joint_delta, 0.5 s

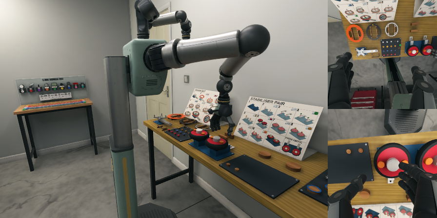R joints 104 56 -122 130 -69 -7 62, 387 -267 150, 1 0 -100, -15 99 0, 71, tips 0 -45 145, 23 44 147, 0 44 147, -23 44 147. L joints -19 146 51 110 -82 54 -120, 431 226 529, 0 0 -100, 0 -100 0, 126, tips 0 76 145, 23 -74 147, 0 -74 147, -23 -74 147. Torso joints 870. Base. Camera -208 -980 495, 34 91 -24, 93 -36 -3

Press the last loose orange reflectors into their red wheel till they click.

R554612478402475558299529t500485500i500514500m500514500r500514500 L499500500499500500499500 B500500500
